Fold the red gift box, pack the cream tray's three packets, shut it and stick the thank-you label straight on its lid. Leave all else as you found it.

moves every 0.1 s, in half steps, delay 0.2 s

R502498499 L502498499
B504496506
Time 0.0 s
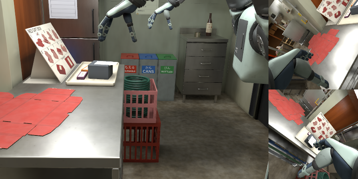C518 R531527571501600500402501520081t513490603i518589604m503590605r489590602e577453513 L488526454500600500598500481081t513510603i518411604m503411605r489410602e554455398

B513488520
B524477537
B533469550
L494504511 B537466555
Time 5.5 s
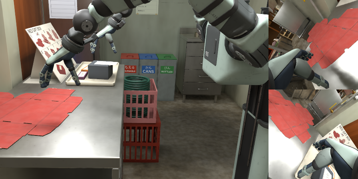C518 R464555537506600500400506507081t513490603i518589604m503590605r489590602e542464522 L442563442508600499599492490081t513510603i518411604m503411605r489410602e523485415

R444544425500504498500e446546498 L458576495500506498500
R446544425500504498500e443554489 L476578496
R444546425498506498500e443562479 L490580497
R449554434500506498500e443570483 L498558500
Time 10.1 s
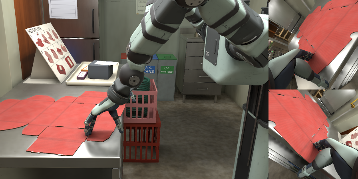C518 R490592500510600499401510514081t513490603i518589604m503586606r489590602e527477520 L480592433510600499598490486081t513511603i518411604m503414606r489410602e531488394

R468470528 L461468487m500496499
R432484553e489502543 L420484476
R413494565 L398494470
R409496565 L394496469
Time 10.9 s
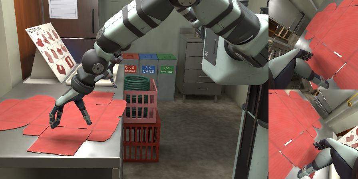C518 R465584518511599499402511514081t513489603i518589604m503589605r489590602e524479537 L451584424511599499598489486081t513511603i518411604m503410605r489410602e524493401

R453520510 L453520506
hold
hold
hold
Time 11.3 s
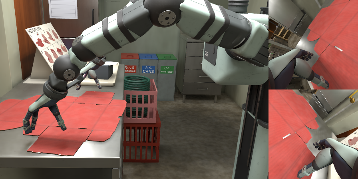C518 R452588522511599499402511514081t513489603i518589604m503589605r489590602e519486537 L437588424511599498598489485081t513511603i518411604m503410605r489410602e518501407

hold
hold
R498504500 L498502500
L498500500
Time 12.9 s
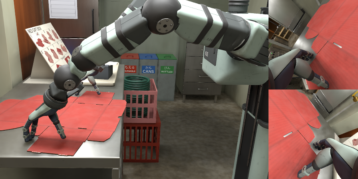C518 R452594521509600499401509514081t513489603i518589604m503589605r489590602e516490536 L438594423510600499598490486081t513511603i518411604m503410605r489410602e516505407

R514506499 L512504499m500501501
R524504500 L524502498500498498500
R523502516498488496500m501499501 L536500501500496498500e510490481
R522502532498476496500 L544500508500492496500m500505501
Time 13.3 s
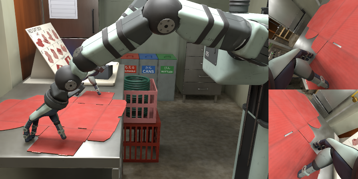C518 R452594521509600499401509514081t513489603i518589604m503591604r489590602e516490536 L438594423509600499599491486081t513511603i518411604m503408605r489410602e517505407

R541502539500472498500m500495502 L547500512500490496500
R565504537500476498500m499494502 L547500516498488498500m500505501
R584504523498486496500m499494502 L549500516498486498500
R594504510m499494501 L551500516500486498500m500504501
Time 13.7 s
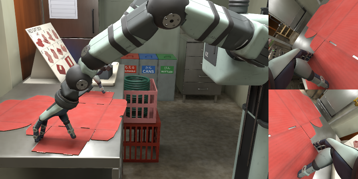C518 R457594526509600500400509500081t513489603i518590604m504593605r489590602e518487542 L446594424509600500599491491081t513511603i518410604m503409605r489410602e520501402

R582504503500498496500m499494501 L559502515500488498500
R562504501m500493501 L569502514500488498500m500503501
R536504501i500499500 L579502514500490498500
L585502513500492498500
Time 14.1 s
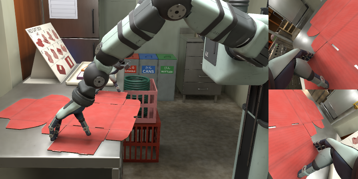C518 R474594529509600501401509493081t513490603i518590604m503591605r489590602e523481548 L457594428509600500600491501081t513511603i518411604m503411605r489410602e522496401

L588502509
Rm500495501 L586502505e518488479
L572502502e514494481
L554502500e509496489
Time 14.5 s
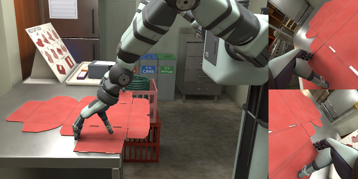C518 R478594529509600501401509493081t513490603i518588604m503590605r489590602e524480548 L474594430509600501599491507081t513510603i518410604m503411606r489410602e526491398

Rm501495501 L530502500
L512502501
hold
Rm501496501 L504502500m501502500
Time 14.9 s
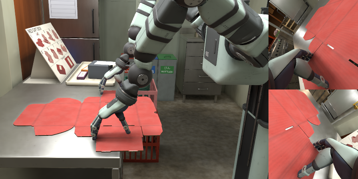C518 R478594529509600501401509493081t513490603i518589604m503589605r489590602e524480548 L485594430509600501599491507081t513510603i518410604m503411606r489410602e529489395

B500501500
B500506500
Li500501500 B500514500
Rm501497501 B500516500
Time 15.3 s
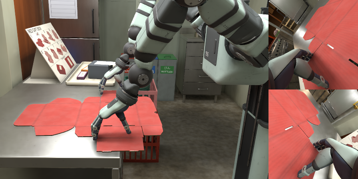C518 R478594529509600501401509493081t513489603i518589604m503589605r489590602e524480548 L485594430509600501599491507081t513511603i518410604m504411605r489410602e529489395

hold
Rm501499501
Rm501500501 Lm498500500
Ri500501500m501501501
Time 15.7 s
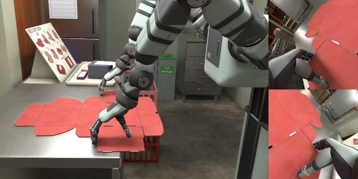C518 R478594523509600502401509493081t513489603i518589604m503587606r489590602e524480543 L485594424509600501599491506081t513511603i518412604m505412605r489410602e529489390

Lm499500500
Rm499502501
Rm498502500 Lm500499501
hold
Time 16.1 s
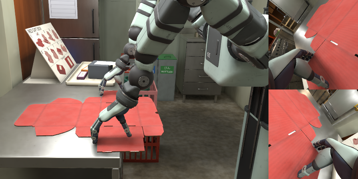C518 R478594524509600501401509493081t513489603i518590604m505587606r489590602e524480543 L485594426510600501599490507081t513511603i518411604m503412605r489410602e529489390

Rm498503500
Lm499498500
R500498500500500500500m497503500 L500498500500500500500
R500488502e498490500 L500488500e498490500
R500472500e498474500 L500472502m500499500e498474502
R504456500m501500499e500460500 L502456502e500460502
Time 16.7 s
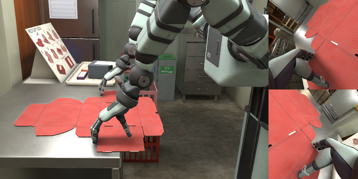C518 R478594524509600501401509493081t513489603i518590604m503589606r489590602e524480543 L485594426509600501599491506081t513511603i518411604m503411606r489410602e529489390

R506448500e502454500 L504448500e502454500
R504448500e502454500 L504446500e502454500
R502454500e498460500 L502454500e500458502
R500468500e492468499 L502468500e494468504
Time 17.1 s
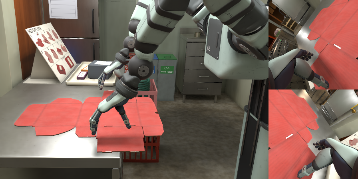C518 R478585524509600501401509493081t513489603i518590604m503590605r489590602e525471543 L485585426510600501599490506081t513511603i518411604m503410605r489410602e530481390

R500486500e490484497 Le492484503
hold
L502498500
hold
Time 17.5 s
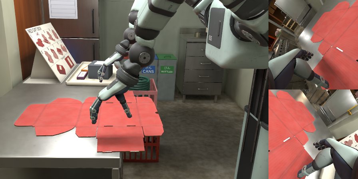C518 R478579524509600501401509493081t513489603i518590604m503590605r489590602e524464543 L485579426510600501599490506081t513511603i518411604m503410605r489410602e529474390

hold
Li500499500
Lt512493502i500495498m501499500
L500500500t538470499i502485493m501490498r500495498
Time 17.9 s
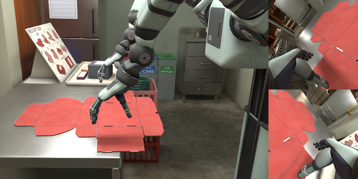C518 R478579524509600501401509493081t513489603i518590604m503590605r489590602e524464543 L485578426510600501599490506081t513511603i518411604m503410605r489410602e529474390

Lt550444485i503479487m501478493r498486494
Lt537426468i504476482m500468485r497474485
Lt505428460i503484486m500473484r497479487
Lt485451471m500485490r497483486
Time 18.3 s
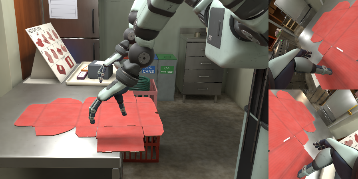C518 R478579524509600501401509493081t513489603i518590604m503590605r489590602e524464543 L485578426510600501599490506076t547487603i519398598m504400604r489405600e529474390

Li501494494m500492492
Lt488491497m500497496r499494494
Lt493496499i500497496m500498497
Rt512507502i501504498m500501500 Li500498497r500499499
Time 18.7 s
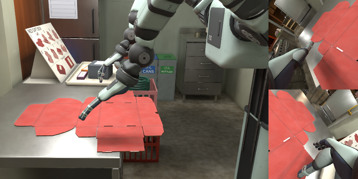C518 R478579524509600501401509493081t513489603i518590604m503590605r489590602e524464543 L485578426510600501599490506026t553417564i522384587m504373588r485381584e529474390

Rt538530499i502511495m500511498r499506498 Lt498499499i500498497
Rt550556485i503523486m500525492r498514494 Lm500498497
Rt537574468i504526480m500532485r497526485
Rt505572460m501526484r497521487
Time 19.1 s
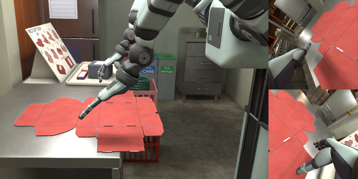C518 R478579524509600501401509493081t526496605i518593602m503593605r489591602e524464543 L485578426510600501599490506022t547413563i522382585m504373589r485378582e529474390

Rt485549471m501513490
Rm500507494r499508493
Rt488508497m500503497r499506494
R504498500500498500500t493504499
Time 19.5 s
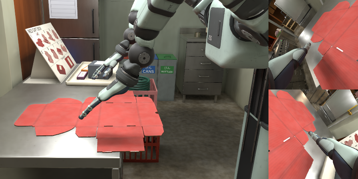C518 R478579524509600501401509493031t560578567i522617586m504625589r486616588e524464543 L485578426510600501599490506023t547413562i522382585m504374589r485379582e529474390

R516502499498486502500t496502500 L492502495504506504500
R530506496496472504500r500499500 L483506491505514508500
R537508495496466506500t499501499 L479510486507518511500
R537508495496464506500 L477510486507518513500
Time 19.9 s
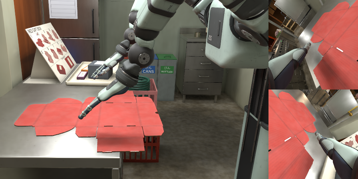C518 R479579524509600501401509488023t548587563i522617586m504628586r485620584e525464544 L484579425509600502600491505023t547413562i522382584m504374589r485379582e530475389

R537508495496464506500t501500499r500503496 L477510484507518513500
R537508495496464506500t501500500 L477510486509518511500
R537508495496464506500t500500501 L477510486509518511500
R539508495496464504500t499500500 L477510486507518513500
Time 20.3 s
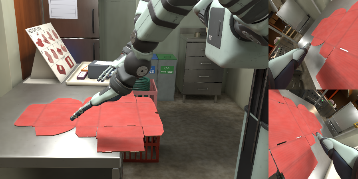C518 R487581523504600499407504462023t547587562i522617585m504628586r486618587e526467554 L479581422501600506600500491023t547413562i522382584m504374589r485379582e533480380

R537508495496464506500 L475508486507518513500
R537508495496464506500i500503497 L477510484509518511500
R537508495496464506500 L477510484509518511500
R537508493496464506500i500503497 L477510486507518513500
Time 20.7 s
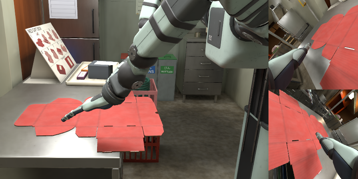C518 R494583521501600497421499439023t546587562i522617585m504628586r486619586e527470563 L473584419494599512597509477023t547413562i522382584m504374589r485379582e536487373

R539510493496464506500i500502497 L477510486507518513500
R541510493496464504500i500502497 L477510484507518513500
R543512489496464504500 L477510484509516511500
R545516484498464506500 L477510486509516511500
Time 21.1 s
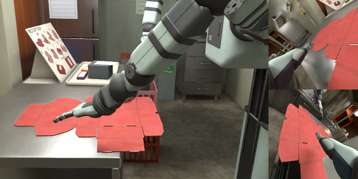C518 R502585520498600493440493420024t546587562i522620582m504628586r486619586e528475568 L467586416488597519592519465023t547413562i522381584m504374589r485379582e537493370

R556524474500466506500i501502497 L477510488507518511500
R565530463500470506500 L475512488507518513500
R570538451502482506500 L475516488509518513500
R567544445506494506500 L477518488509518511500
